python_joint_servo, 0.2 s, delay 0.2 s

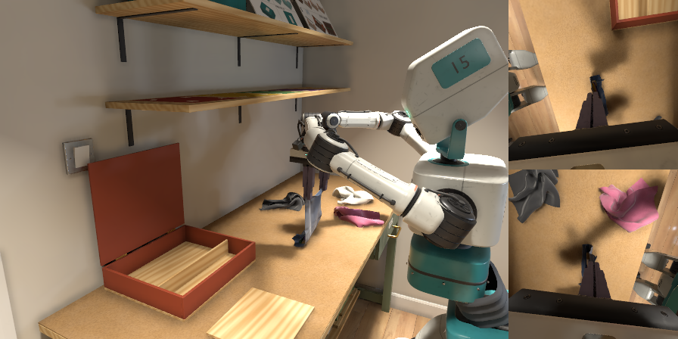R joints 123 37 -108 90 115 -90 -42, 491 -190 180, 4 4 -100, -100 -1 -4, 2. L joints 115 3 -95 66 114 -94 -26, 488 -29 193, 3 -3 -100, 100 1 3, 2. Torso joints 255. Base. Camera 30 1109 596, 49 -83 -25, -86 -51 -1
right.servo_j([2.143, 0.650, -1.887, 1.562, 2.014, -1.569, -0.730])
right.gripper.move(0.002)
left.servo_j([2.007, 0.051, -1.661, 1.159, 1.982, -1.644, -0.446])
left.gripper.move(0.002)
torso.move(0.255)
base.move(0.000, 0.000, 0.000)

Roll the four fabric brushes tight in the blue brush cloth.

right.gripper.move(0.000)
left.gripper.move(0.001)
